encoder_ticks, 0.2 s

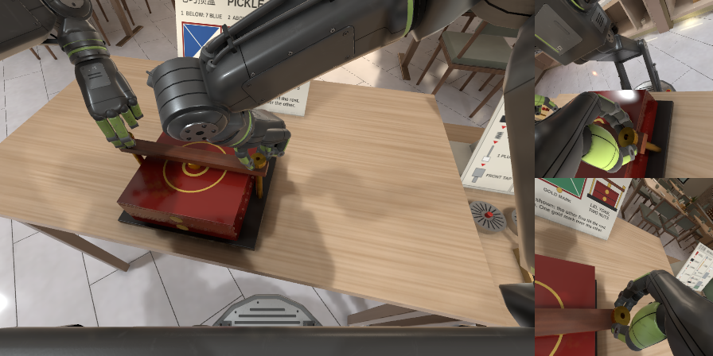R joints 124 -2 -109 108 96 -92 144, 383 22 158, 0 0 -100, 75 -66 0, 20, tips 14 28 124, 24 62 125, 6 65 126, -10 43 56, -22 42 51. L joints 105 47 -106 74 133 -110 -121, 439 295 159, -1 0 -100, 88 48 -1, 21, tips 15 -28 124, 24 -64 126, 6 -63 125, -10 -43 56, -22 -42 51. Torso joints 367. Base. Head 0 55. Camera 96 4 504, 57 0 -82, 0 -100 0
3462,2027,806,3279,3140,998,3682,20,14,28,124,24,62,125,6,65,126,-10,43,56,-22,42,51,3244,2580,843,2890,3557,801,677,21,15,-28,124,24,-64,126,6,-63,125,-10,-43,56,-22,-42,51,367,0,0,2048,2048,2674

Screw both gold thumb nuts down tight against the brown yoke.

3461,2029,806,3280,3139,997,3682,5,15,59,112,22,52,122,6,50,119,-11,42,57,-21,42,51,3245,2581,843,2892,3557,801,682,5,19,-57,113,21,-48,120,5,-51,119,-10,-44,56,-22,-42,51,367,0,0,2048,2048,2674
